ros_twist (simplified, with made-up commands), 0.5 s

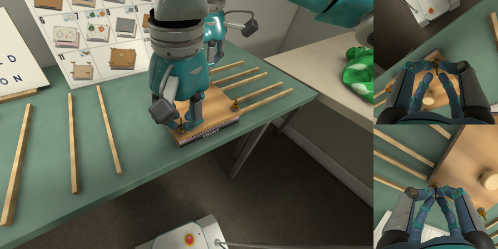R 472 -191 873, 0 -1 -100, 11 99 -1, 10, tips 0 -11 123, 11 0 122, 0 12 122, -12 0 122. L 324 -79 874, 0 0 -100, -31 95 0, 19, tips 0 16 123, 15 0 123, 0 -16 123, -16 0 123. Base. Head -20 50. Camera 149 -26 1077, 60 -22 -77, -34 -94 0

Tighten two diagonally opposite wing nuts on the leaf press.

right_twist: {linear: {x: 0.000, y: 0.001, z: 0.011}, angular: {x: -0.02, y: 0.01, z: 2.09}}
right_gripper: {position: 0.019}
right_thumb: {thumb_x: 0.000, thumb_y: -0.011, thumb_z: 0.002}
right_index: {index_x: 0.010, index_y: 0.000, index_z: 0.002}
right_middle: {middle_x: 0.000, middle_y: 0.012, middle_z: 0.002}
right_ring: {ring_x: -0.008, ring_y: 0.000, ring_z: 0.002}
left_twist: {linear: {x: 0.000, y: 0.000, z: 0.010}, angular: {x: 0.00, y: 0.00, z: 2.10}}
left_gripper: {position: 0.019}
left_thumb: {thumb_x: 0.000, thumb_y: 0.000, thumb_z: 0.000}
left_index: {index_x: 0.004, index_y: 0.000, index_z: 0.002}
left_middle: {middle_x: 0.000, middle_y: 0.000, middle_z: 0.000}
left_ring: {ring_x: 0.000, ring_y: 0.000, ring_z: 0.000}
cmd_vel: {linear: {x: 0.000, y: 0.000}, angular: {z: 0.000}}
head: {pan: 0.00, tilt: 0.00}
